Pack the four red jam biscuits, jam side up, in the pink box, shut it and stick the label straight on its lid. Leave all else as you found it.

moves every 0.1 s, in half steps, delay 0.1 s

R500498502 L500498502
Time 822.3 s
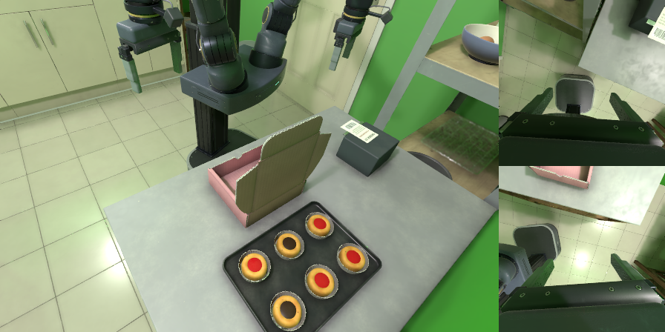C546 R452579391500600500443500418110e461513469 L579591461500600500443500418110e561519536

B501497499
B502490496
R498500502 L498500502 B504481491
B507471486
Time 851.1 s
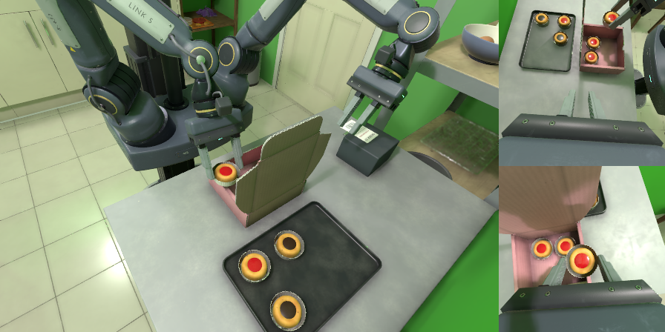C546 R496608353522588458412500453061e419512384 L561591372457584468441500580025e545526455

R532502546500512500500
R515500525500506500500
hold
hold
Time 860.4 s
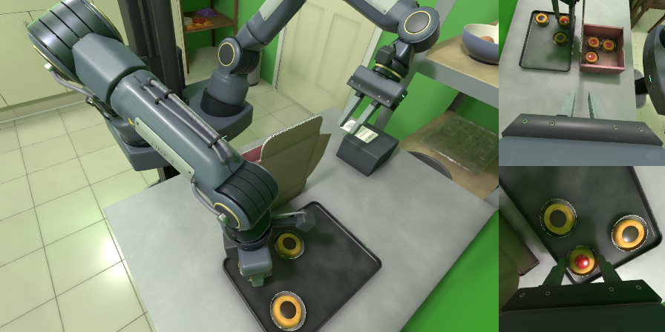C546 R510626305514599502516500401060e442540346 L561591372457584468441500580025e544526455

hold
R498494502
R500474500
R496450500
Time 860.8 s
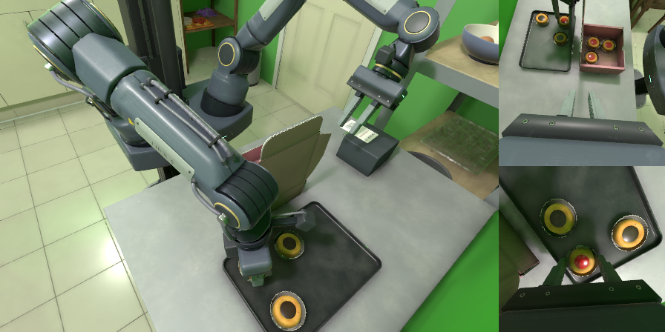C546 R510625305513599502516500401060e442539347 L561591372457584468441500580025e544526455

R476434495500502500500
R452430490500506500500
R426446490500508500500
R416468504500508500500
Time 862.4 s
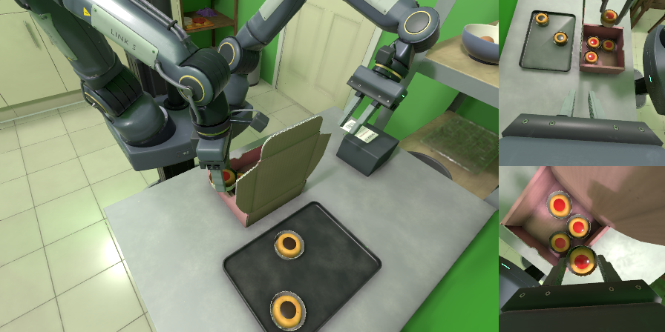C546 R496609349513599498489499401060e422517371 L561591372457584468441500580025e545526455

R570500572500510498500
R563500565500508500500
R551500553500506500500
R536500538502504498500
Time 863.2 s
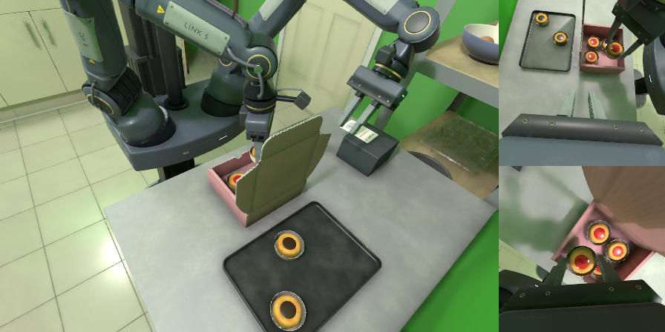C546 R514610368514599497481500402060e435518374 L561591372457584468441500580025e545526455

R498518502
R500540502500498500500
R500554502
R498558500
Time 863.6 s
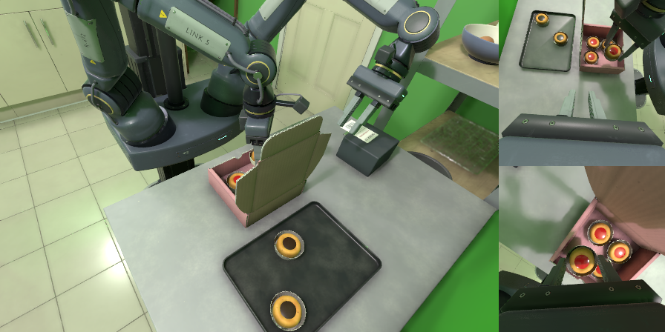C546 R515616368513599498482500402060e439520373 L561591372457584468441500580025e545526455

R496548500
R498536500
R498522502
R498512500498500500510
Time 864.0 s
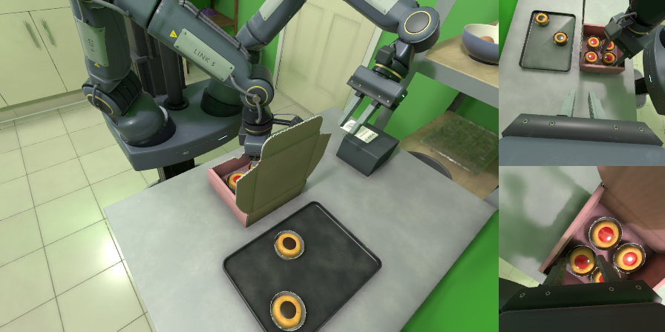C546 R515626368513599498482500402060e443522371 L561591372457584468441500580025e545526455

R498504500498500500508
hold
hold
hold
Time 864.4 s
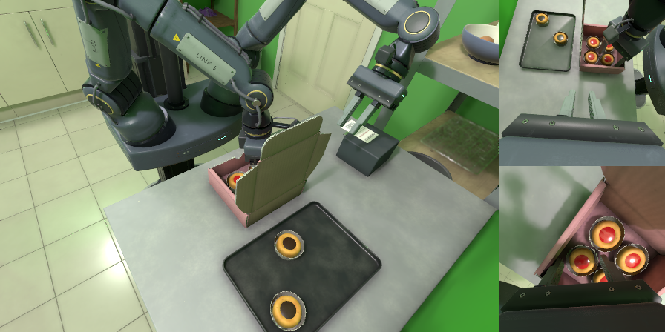C546 R515627368513599497482499402070e444522371 L561591372457584468441500580025e545526455

hold
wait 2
R498470502
R496438500500500498467
R485418489502492496500
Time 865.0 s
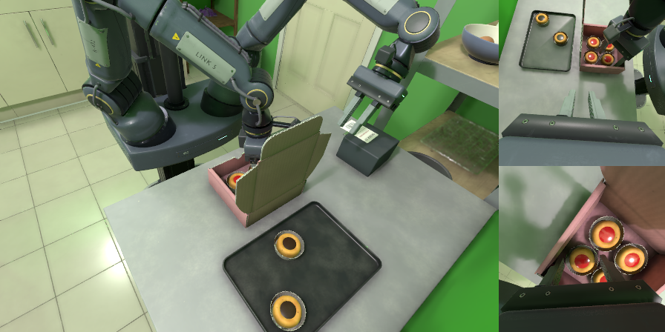C546 R515622368514599497482500402068e440520372 L561591372457584468441500580025e545526455

R473412477502484492500
R456432460503472486500
R441454449505462480500
R433462440507456478500
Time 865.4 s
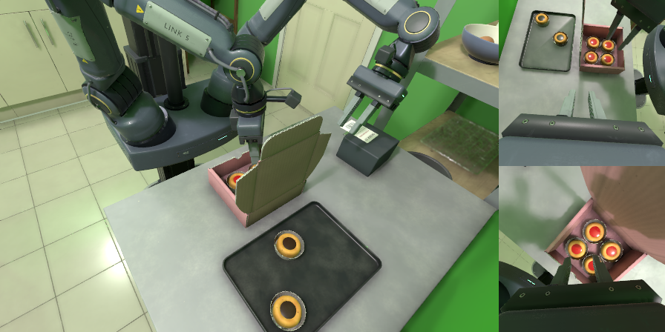C546 R508606362522598502498502400035e421517371 L561591372457584468441500580025e545526455

R433462439505456478500 L494498498500500498506
R437462437505456478500 L479496483
R443462431505456478500 L462494466500498500500
R458466420503460478500 L458494460
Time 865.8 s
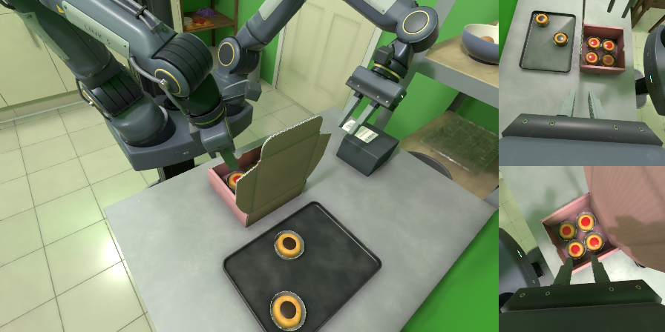C546 R494598347535592516532505405035e406518371 L558591369458585468440501580025e544526454

R477468411503464482500 L464494466
R491472403503468484500 L477494481
R505476408503474486495 L492498496
R523484435502482492500
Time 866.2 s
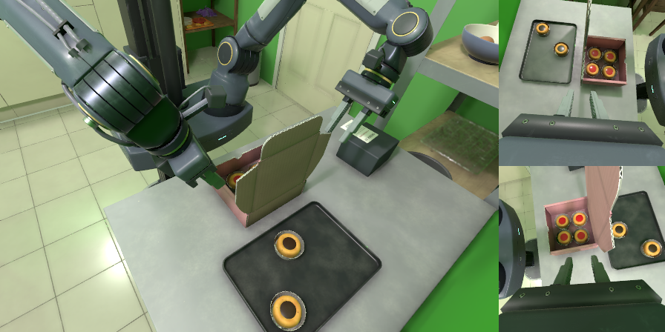C546 R489591327542586529555501417035e409524360 L552590363458585468440500580031e543526451

R536492466500492496500
R525496489
R506498500498500500500
R500498502
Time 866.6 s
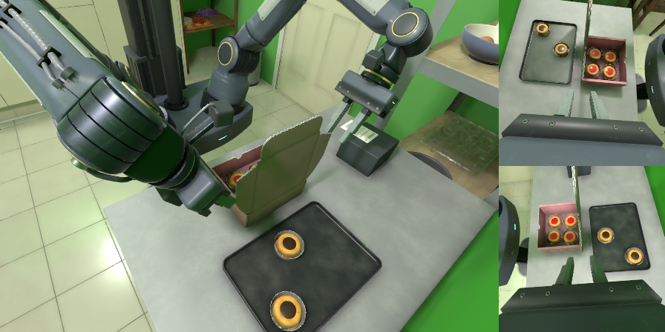C546 R495590320542585532560500420030e413527354 L552590363458585468440500580031e543526451

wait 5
R500498502 L500498502
hold
hold
hold
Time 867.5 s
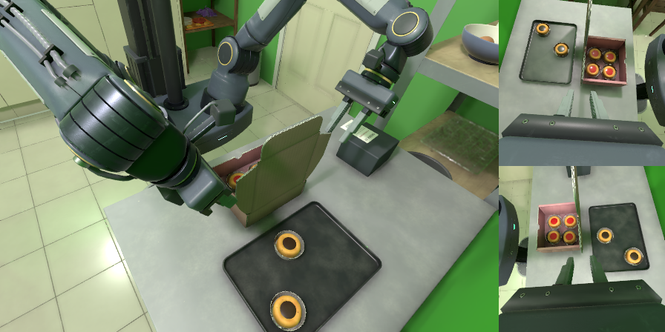C546 R495590320542585532560500420030e413527354 L552590363458585468440500580031e543526451

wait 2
Re502512500 L500498502e494510496
R500496504e502520502 Le492518496
Re502524502 L498496502e494522498
Re504526502 Le496526500
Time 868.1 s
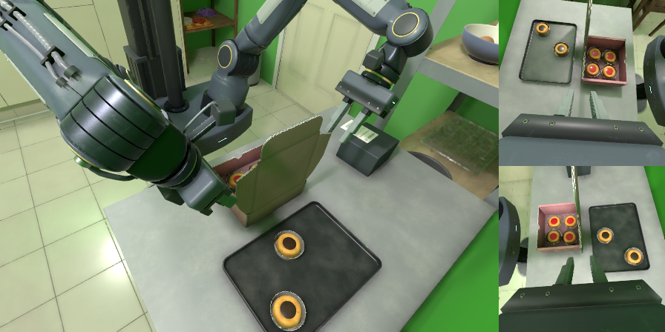C546 R495589320542585532560500420030e413530355 L552590363458585468440500580031e542529451

Re504530502 Le496530500
Re504534502 Le496534498
Re506536502 Le496536498
Re506538502 Le496538496
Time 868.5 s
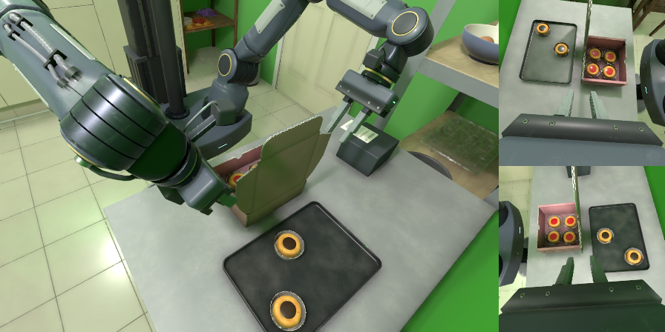C546 R495589320542585532560500420030e414537356 L552590363458585468440500580031e540536451

Re506540500 Le498540496
Re508542500 Le498542494
Re508542500 Le498542492
Re508542498 Le498542492
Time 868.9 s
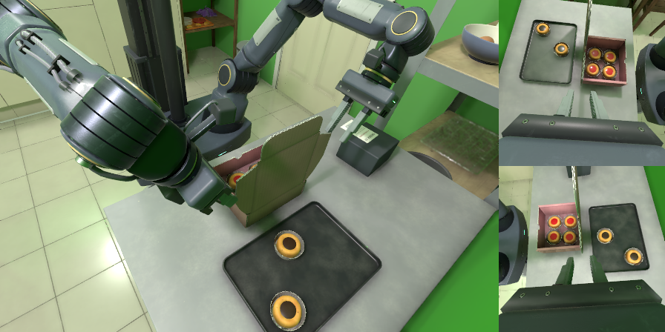C546 R495589320542585532560500420030e415546357 L552590363458585468440500580031e539545451

R498500500e510538499 Le498538492
Re510536497 Le500536492
Re508530496 Le500532492
Re508526496 L498500502e500526492
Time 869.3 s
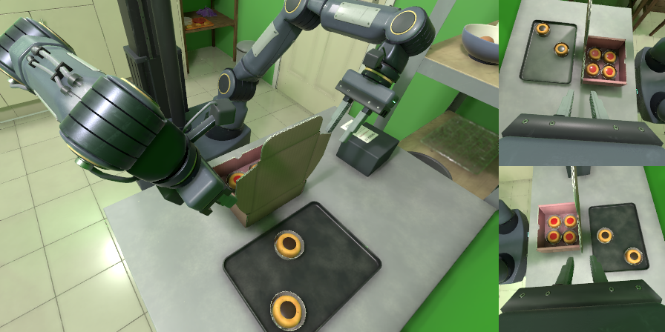C546 R495589320542585532560500420030e416553357 L552590363458585468440500580031e539552450

Re508520496 Le500520492
R500500502
hold
hold
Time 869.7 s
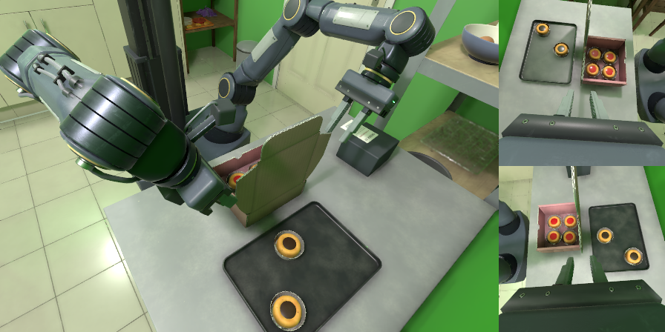C546 R495589320542585532560500420030e417556357 L552590363458585468440500580031e539554449

hold
R509508510 L487506489
R521514519 L475512477502502500500
R527514521500502500500 L469514474
R523510519 L471510478
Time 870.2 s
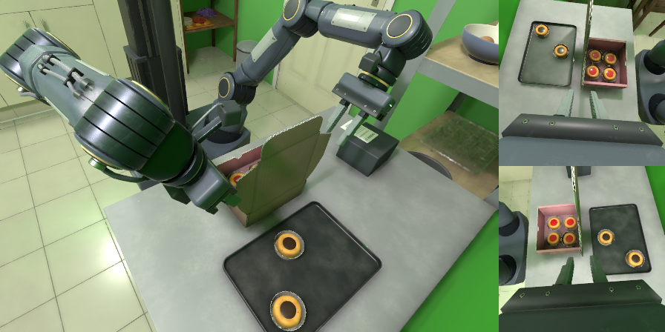C546 R498592322542585532560500420030e418555357 L549592360457585469441499580031e538555446

R511504513 L482504491
R504500506
L498498502
R500498502500500500470 L498498502500500500470
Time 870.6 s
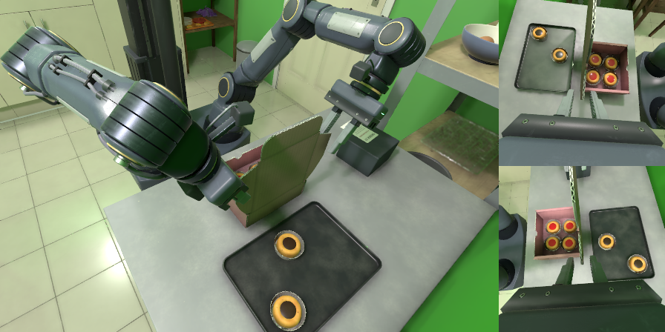C546 R501593324543585531559500420030e418555358 L546593358457585469441499580031e538555446

hold
L500500502
hold
hold
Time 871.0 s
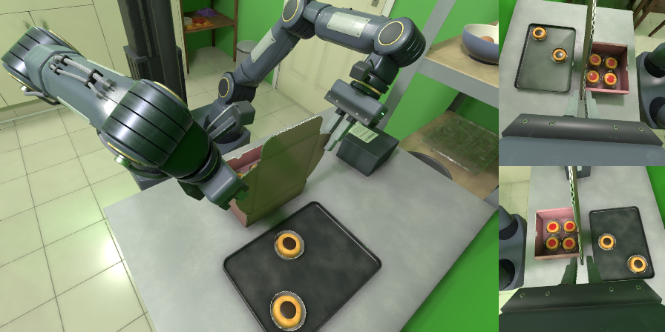C546 R501593324542585531559500420003e418555358 L546593358457585469441499580003e538555446

hold
hold
hold
R496500508500522500500 L494500508500476500500
R491502514500546500500 L489502511500452500500
